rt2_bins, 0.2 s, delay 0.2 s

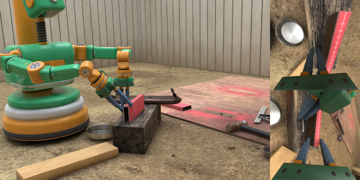R 473 167 187, 22 63 -75, 66 46 59, 35. L 391 217 154, 9 -9 -99, 72 70 0, 10. Camera 1535 -560 537, -79 58 -21, 60 80 -5

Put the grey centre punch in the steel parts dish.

0 128 128 128 128 128 128 152 96 113 122 127 128 148 227
